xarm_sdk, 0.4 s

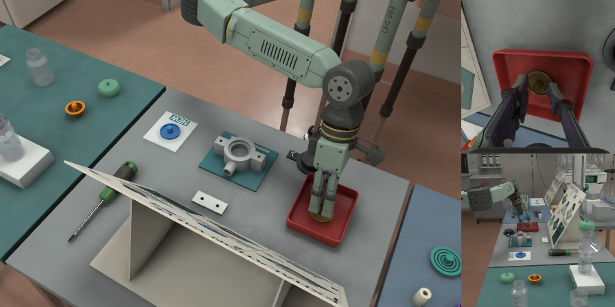R 635 362 37, 26 23 -94, -90 -29 -32, 30. Camera 1087 562 734, -44 -46 -77, -74 68 2
arm.set_servo_cartesian([635.1, 362.4, 36.9, -161.3, 7.5, -69.4])
arm.set_gripper_position(209)

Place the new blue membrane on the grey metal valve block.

arm.set_servo_cartesian([638.0, 352.4, 77.5, -161.3, 7.5, -69.4])
